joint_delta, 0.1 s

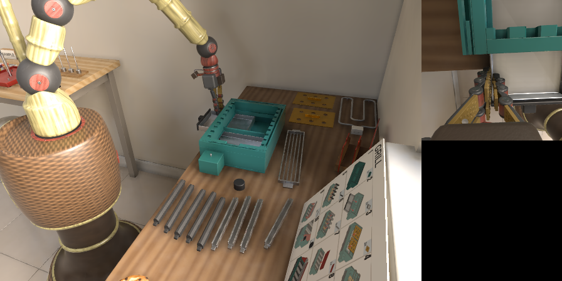R joints -4 28 28 87 -10 33 56, 656 23 818, 9 -9 -99, -68 -73 0, 2. Torso joints 178. Base. Camera 240 -1095 1458, 26 79 -55, 93 -35 -6

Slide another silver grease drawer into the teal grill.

R511515493481496510491510 B500500500
